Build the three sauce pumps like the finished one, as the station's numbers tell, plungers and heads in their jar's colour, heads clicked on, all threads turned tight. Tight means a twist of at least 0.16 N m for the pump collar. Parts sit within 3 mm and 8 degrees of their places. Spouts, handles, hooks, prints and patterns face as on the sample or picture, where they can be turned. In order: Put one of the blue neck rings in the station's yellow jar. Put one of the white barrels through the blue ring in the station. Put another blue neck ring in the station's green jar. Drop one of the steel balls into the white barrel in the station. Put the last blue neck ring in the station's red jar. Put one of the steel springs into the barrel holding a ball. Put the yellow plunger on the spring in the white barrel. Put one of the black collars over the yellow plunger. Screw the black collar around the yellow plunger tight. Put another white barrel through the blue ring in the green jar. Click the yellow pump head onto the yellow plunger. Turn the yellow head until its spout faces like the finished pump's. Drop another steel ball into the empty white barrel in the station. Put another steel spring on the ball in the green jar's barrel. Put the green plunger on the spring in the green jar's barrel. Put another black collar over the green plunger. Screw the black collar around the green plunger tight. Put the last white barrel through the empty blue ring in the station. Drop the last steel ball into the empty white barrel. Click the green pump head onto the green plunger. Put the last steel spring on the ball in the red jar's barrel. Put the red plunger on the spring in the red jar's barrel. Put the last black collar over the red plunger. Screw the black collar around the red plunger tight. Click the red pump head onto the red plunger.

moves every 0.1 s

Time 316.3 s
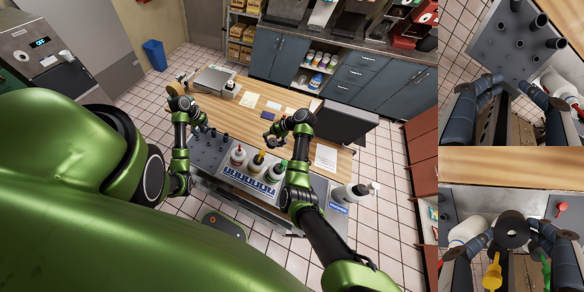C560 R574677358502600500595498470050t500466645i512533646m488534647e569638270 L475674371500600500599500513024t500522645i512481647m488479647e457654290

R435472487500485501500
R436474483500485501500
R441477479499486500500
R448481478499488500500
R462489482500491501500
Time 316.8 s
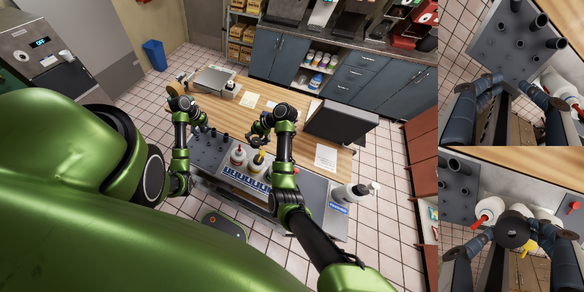C560 R548667352502600500600498491050t500466645i512533646m488534647e559640269 L475674371500600500599500513024t500522645i512481647m488479647e458654291

R476497487500494501500
R489501492
hold
hold
hold
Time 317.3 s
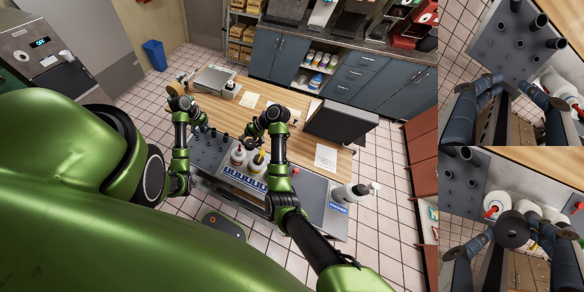C560 R541666349501600500600499496050t500466645i512533646m488534647e556641267 L475674371500600500599500513024t500522645i512481647m488479647e458654291

hold
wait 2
R501499498 L501498497
R502499497 L502498497
hold
hold
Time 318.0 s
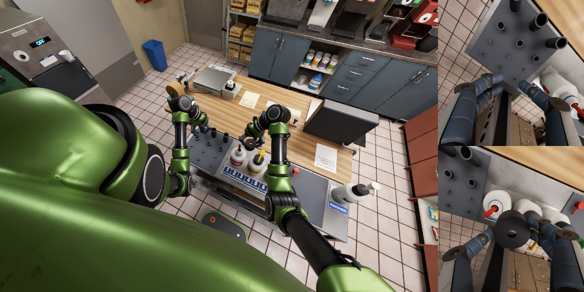C560 R542666348501600500600499496050t500466645i512533646m488534647e556642267 L475673371500600500599500513024t500522645i512481647m488479647e458654290

hold
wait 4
R494500501
R486501504
R473503509
R465506512500500499500
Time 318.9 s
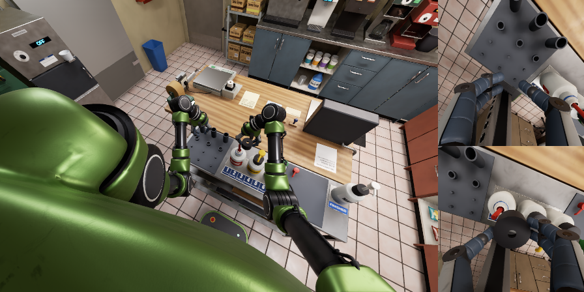C560 R536667351502600500600498496050t500466645i512533646m488534647e554641268 L475673371500600500599500513024t500522645i512481647m488479647e458654291

R468517510
R477527507
R489531502501500500500
R496528500
R500522498
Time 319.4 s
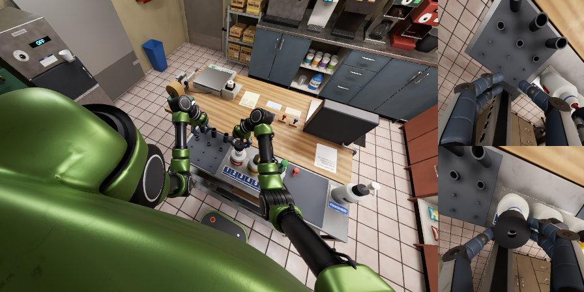C560 R529678353502600500600498496050t500466645i512533646m488534647e551640268 L475673371500600500599500513024t500522645i512481647m488479647e458654290

R501516498
R501510498
hold
hold
hold
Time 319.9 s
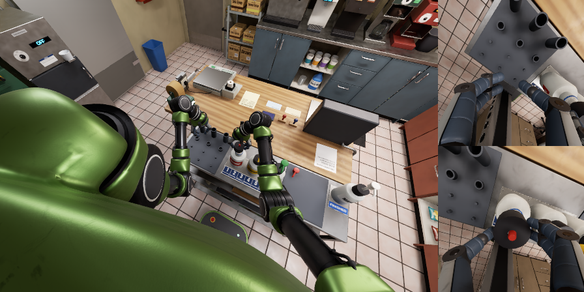C560 R529681353502600500600498496050t500466645i512533646m488534647e551641267 L475673371500600500599500513024t500522645i512481647m488479647e458654290

hold
R501500498500497500500
R501502498500493500500
R502506498500487500500
R503508497500482500500
R504510497500479500500
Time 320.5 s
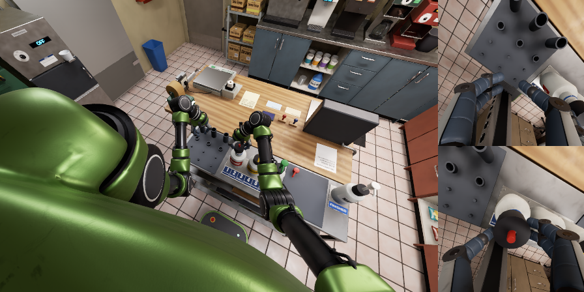C560 R529683353502600501600498508050t500466645i512533646m488534647e551640269 L475673371500600500599500513024t500522645i512481647m488479647e458654291

R504510497500477500500
R503510497500477500500
R503510497500478500500
R502509497500481500500
R501507498500484500500
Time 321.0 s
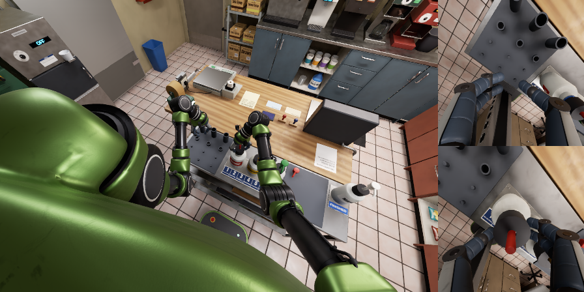C560 R531688352502600501592498539050t500466645i512533646m488534647e551638272 L475673371500600500599500513024t500522645i512481647m488479647e458654290

R501506498500488500500
R501505498500491500500
R500506498
R500507499500497500500
R500506499
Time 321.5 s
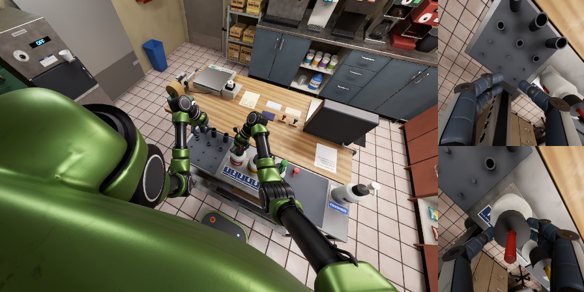C560 R531691352502600501586498550050t500466645i512533646m488534647e551636274 L475673371500600500599500513024t500522645i512481647m488479647e458654290

hold
hold
R501501497
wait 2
R501501498500519501500
R501501498501537501500
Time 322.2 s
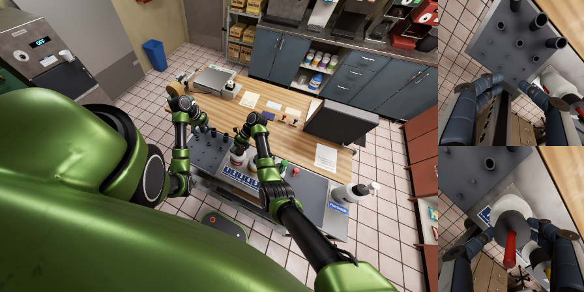C560 R531691353502600501586498550050t500466645i512533646m488534647e551637274 L475673371500600500599500513024t500522645i512481647m488479647e458654290

R501501497501551501500
R501501497501556501500
R501501497501558501500
R501501497501558502500
R500500497501558502500
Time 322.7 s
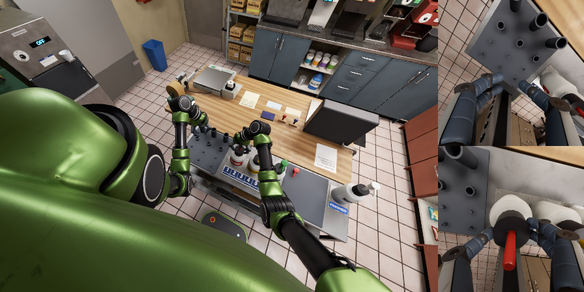C560 R531691353502600501598498481050t500466645i512533646m488533646e552645261 L475673371500600500599500513024t500522645i512481647m488479647e458654290

R500500497502558501500
R500500497502558501500
R500500496502555501500
R500500497502540501500
hold
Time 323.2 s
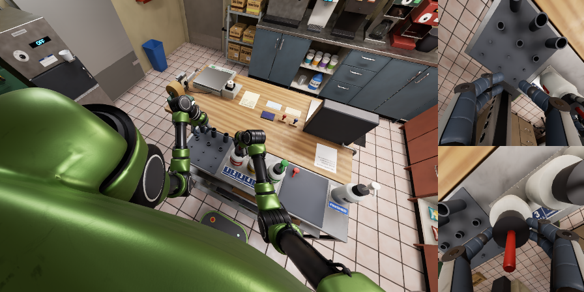C560 R531691353502600501550500413050t500465645i512532646m488533646e550649252 L475673371500600500599500513024t500522645i512481647m488479647e458654290

R500500497501509501500
hold
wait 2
R500499497t500509499i500494499m500494499
Rt500499500i500499500m500499500
Rt500499500i500502500m500502500
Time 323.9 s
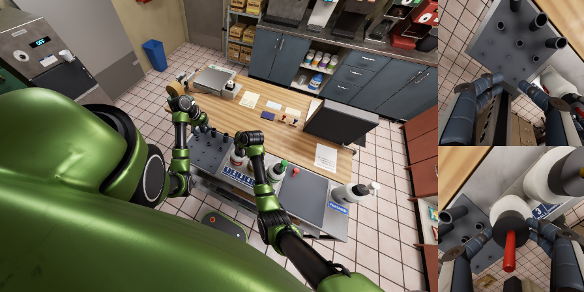C560 R531691353502600501543500410051t500464645i512532646m488533646e549650251 L475673371500600500599500513024t500522645i512481647m488479647e458654290

Rt500498500i500503500m500503500
Rt500498500i500504500m500504500
R500499498500497500500t500493500i500509500m500509500
R500499498500480500500t500483500i500516501m500516501
R501499498499461499500t500476500i500523501m500523501
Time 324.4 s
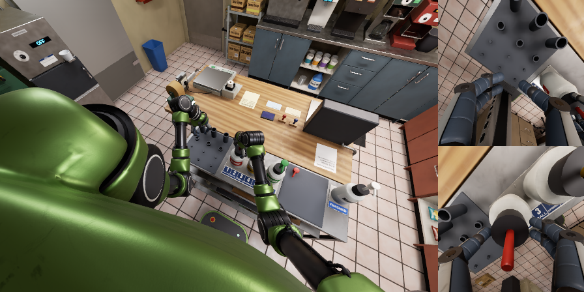C560 R531691353502600501545500411063t500459645i512539646m488539646e550650251 L475673371500600500599500513024t500522645i512481647m488479647e458654291

R501499499499446499500t500482500i500519500m500519500
R500499499499440499500t500491500
R500499500500438500500
R500499500500437500500
R500498500499437500500
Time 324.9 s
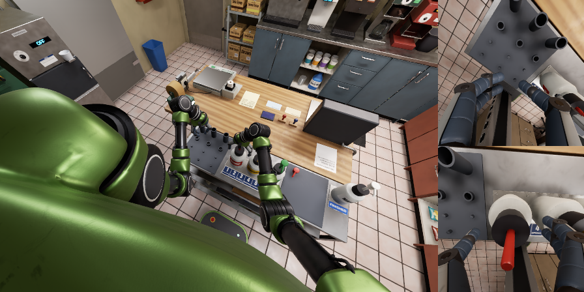C560 R531692352503600501597498476104t500438646i512560647m488560647e552645261 L475673371500600500599500513024t500522645i512481647m488479647e458654291

R500497499499440500500
R500493499499458501500
R501488498499477501500
R503482498
R507479498
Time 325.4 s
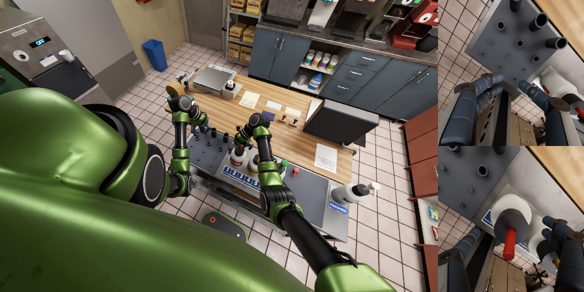C560 R531689352501600502595498531104t500438646i512560646m488560647e552639270 L475673371500600500599500513024t500522645i512481647m488479647e458654290

R518484498499500501500
R528491498
R534499498
R531503498
R522506498
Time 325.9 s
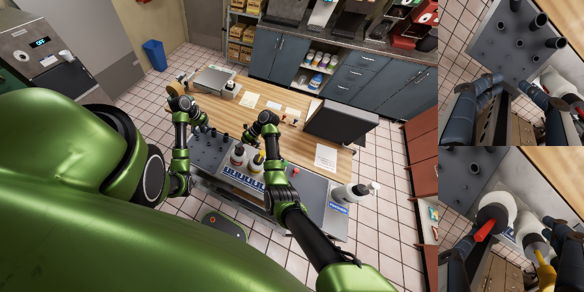C560 R540685352500600501595500532104t500438646i512560646m488560647e556638271 L475673371500600500599500513024t500522645i512481647m488479647e458654290

R512508498
R504506498
hold
hold
hold
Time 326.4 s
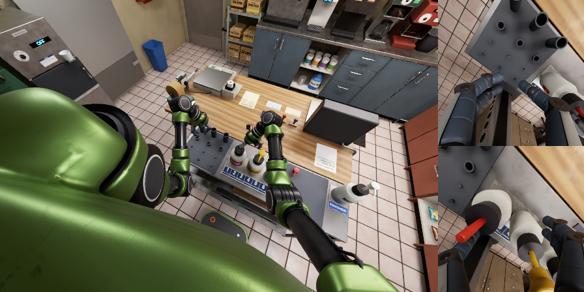C560 R544687353499600500595501532105t500437645i512560646m488560647e557638272 L475673371500600500599500513024t500522645i512481647m488479647e458654291

R495503501500500499500t500502500
R491503505
R488503509t500502501
R489503513
R493503515
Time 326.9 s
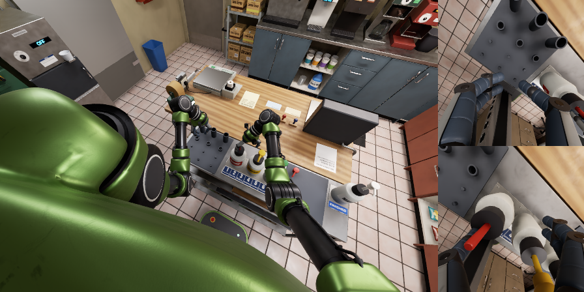C560 R541687356499600500595501532104t500438645i512560646m488560647e556636275 L475673371500600500599500513024t500522645i512481647m488479647e458654291

R497503517
R503503516
R508503514
R512503512t500503501
R516503508t500505501
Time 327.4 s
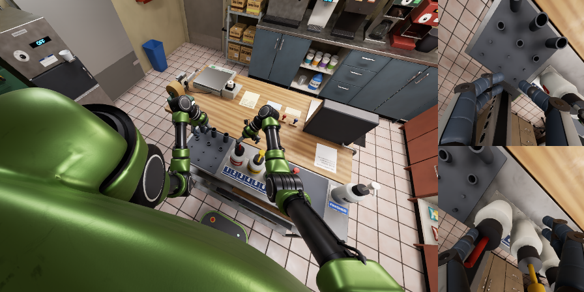C560 R542687362499600500595501532108t500434645i512560646m488560647e557630281 L475673371500600500599500513024t500522645i512481647m488479647e458654291

R518502504t500507501
R519502499t500508501
R519503494t500508502
R517503489t500508502
R514503485
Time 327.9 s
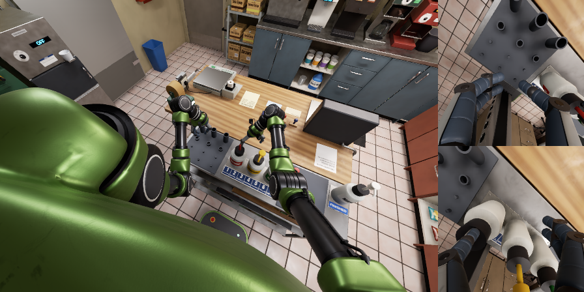C560 R548687363499600500595501531106t500437645i512560646m488560647e560630281 L475673371500600500599500513024t500522645i512481647m488479647e458654290

R511503482t500507502
R506503480t500507501
R502504479
R497504480t500506501
R493504481
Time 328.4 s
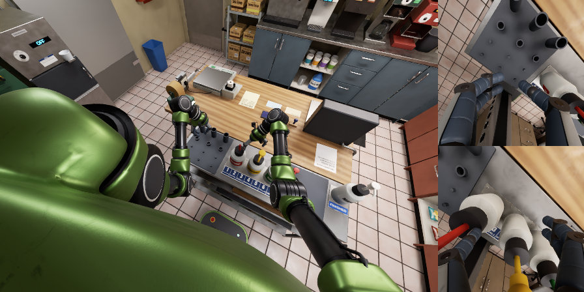C560 R551687356498600501595501531102t500441646i512560646m488560647e561635275 L475673371500600500599500513024t500522645i512481647m488479647e458654290

R488504483t500504501
R485504487t500502501
R483505491
R482505496t500499501
R482505501t500498500
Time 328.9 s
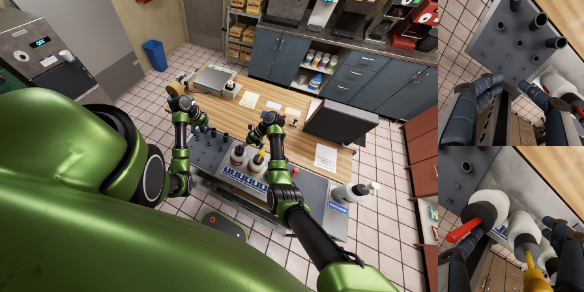C560 R545687353498600500595502531100t500443646i512560646m488560647e558638272 L475673371500600500599500513024t500522645i512481647m488479647e458654291

R483505506t500497500
R487505510t500496500
R490505513t500496500
R495505515
R499504516t500497499
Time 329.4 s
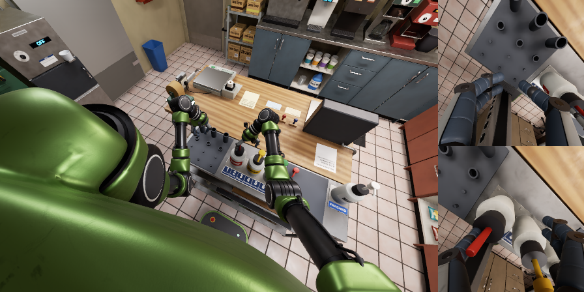C560 R540687358498600500595502532104t500439646i512560646m488560647e556634277 L475673371500600500599500513024t500522645i512481647m488479647e458654291

R504504515
R508504514
R513503511t500502500
R516502507t500504501
R518502502t500506502
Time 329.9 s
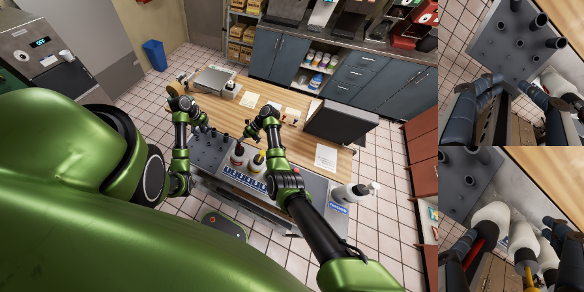C560 R544688363499600500595501532110t500433644i512560646m488560647e558629282 L475673371500600500599500513024t500522645i512481647m488479647e458654291

R519502497t500507502
R519502492t500508502
R516502487t500509502
R513503483t500509502
R509503481t500509502
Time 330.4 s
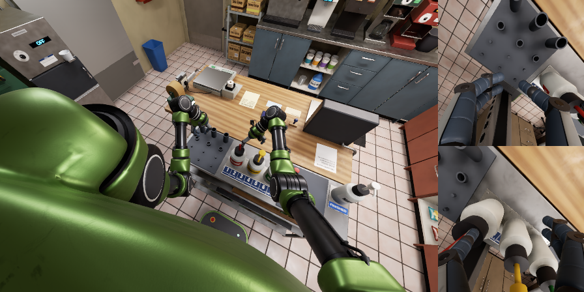C560 R550688361499600500595501531107t500436645i512560646m488560647e560631280 L475673371500600500599500513024t500522645i512481647m488479647e458654290

R504504480
R499504479t500508502
R495504480
R491504481
R487505485
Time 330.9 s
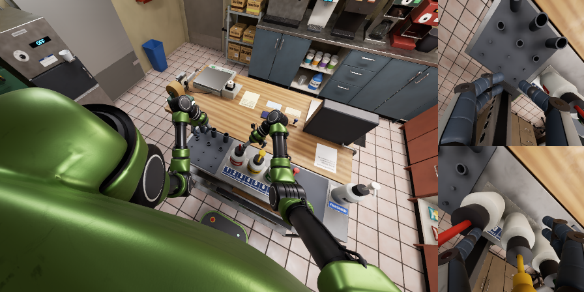C560 R550688354498600501595502531102t500441646i512560646m488560647e560637273 L475673371500600500599500513024t500522645i512481647m488479647e458654290

R484505488
R483505493t500502501
R482506498t500499500
R482507503t500494500
R482507508t500489499
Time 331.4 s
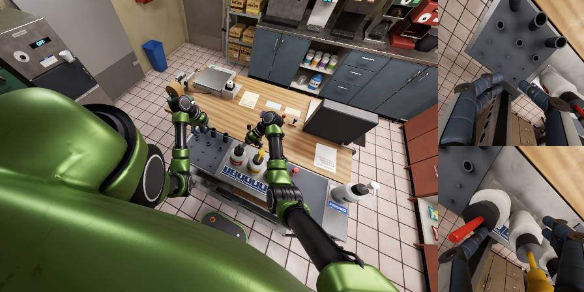C560 R543687353498600499595502531090t500453647i512560646m488560647e557638273 L475673371500600500599500513024t500522645i512481647m488479647e457654291

R483507514t500483498
R488507517t500486498
R494506517t500489498
R500505515
R502504510
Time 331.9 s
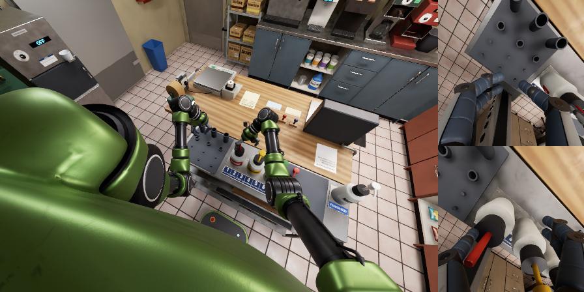C560 R541689359498600499595502532108t500435645i512560646m488560647e556632278 L475673371500600500599500513024t500522645i512481647m488479647e458654290

hold
Rt500501500
Rt500504501
Rt500506501
Rt500507502
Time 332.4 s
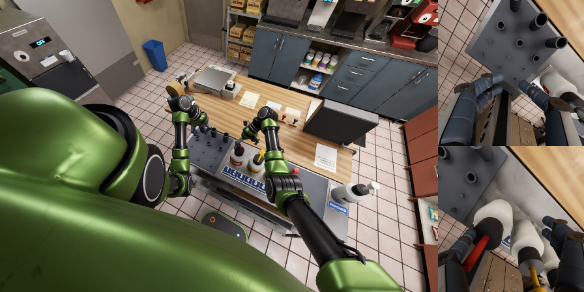C560 R541689361499600500595501533111t500432644i512560646m488560647e556631281 L475673371500600500599500513024t500522645i512481647m488479647e458654291

R500498500t500513502i500491500m500492500
R500492500t500517502i500488500m500488500
R494489494i500488500m500488500
R482491483t500499501i500488500m500488500
R473497475t500499500i500499500m500499500
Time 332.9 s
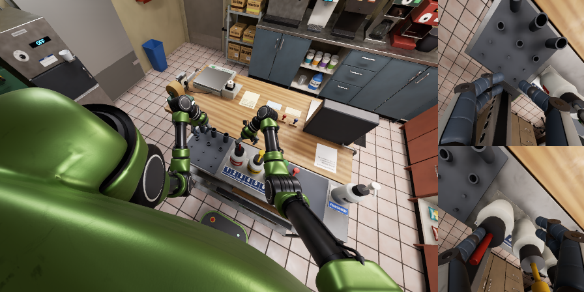C560 R540687360500600500595500532085t500447646i512549646m488549647e555633278 L475673371500600500599500513024t500522645i512481647m488479647e458654290

R473505474t500506500i500497500m500497500
R480512480t500502500i500497500m500497500
R489518489t500508500i500495500m500495500
R496518495500494500500t500511500i500495500m500495500
R500512499500483500500t500511499i500496500m500496500
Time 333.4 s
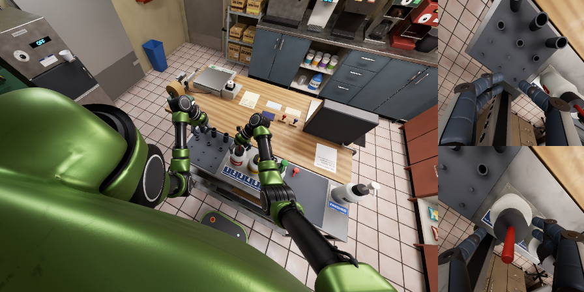C560 R531691353500600500594500533074t500451646i512542646m488543647e552638272 L475673371500600500599500513024t500522645i512481647m488479647e458654291

R500505499500478500500t500501500i500497500m500497500
Rt500507499i500491499m500490499
R500499498t500503500i500498500m500498500
Rt500511499i500495500m500495500
Rt500500501i500504500m500504500
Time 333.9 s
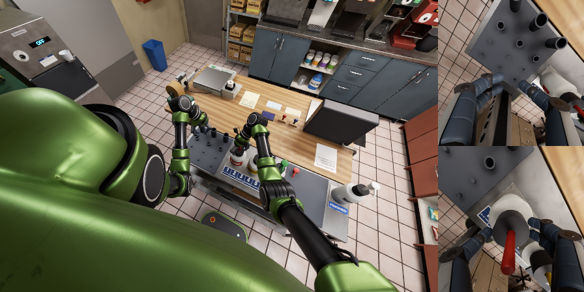C560 R531693353500600500586500550058t500461645i512536646m488536646e551636275 L475673371500600500599500513024t500522645i512481647m488479647e458654290

Rt500498500i500503500m500503500
hold
hold
hold
hold
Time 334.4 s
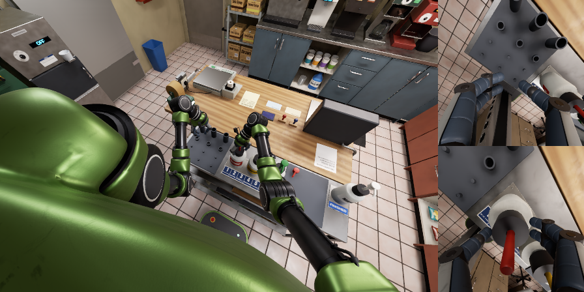C560 R531693353500600500586500550062t500459645i512539646m488539646e551635275 L475673371500600500599500513024t500522645i512481647m488479647e458654290

hold
R500500498t500505500i500495500m500495500
hold
Rt500505500m500495500
R501500498t500505500i500495500m500495500
Rt500500501i500495500m500495500
R501500498500502500500t500499500i500499500m500500501
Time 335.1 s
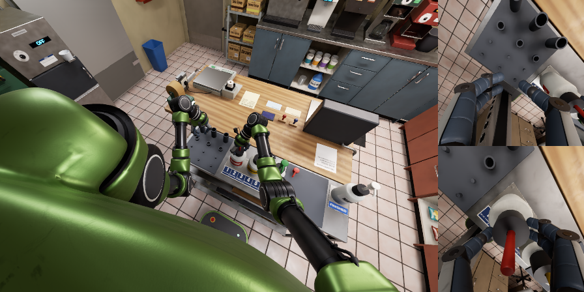C560 R531693353500600500586500550053t500463646i512533646m488533647e551636275 L475673371500600500599500513024t500522645i512481647m488479647e458654290

R500500498500515500500t500507499i500497500m500496500
R500500498500529500500t500514497i500493499m500492498
R500499498500541500500t500519496i500488498m500487497
R501499498500546501500
R501499498501547501500t500517496i500486497m500486497
